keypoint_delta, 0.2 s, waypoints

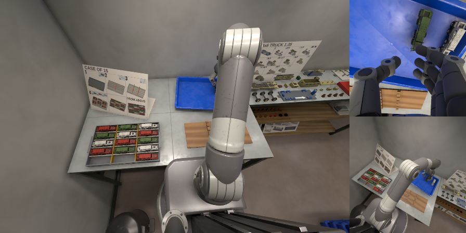R 303 647 691, 2 100 0, 99 -2 16, 29, tips 0 -27 176, 30 24 178, 0 25 178, -30 25 178. Base. Head -5 57. Camera 770, 0 84 54, 100 0 0

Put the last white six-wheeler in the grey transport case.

R555509524502500508494501496t500500500i500500500m500500500r500500500 B500500500
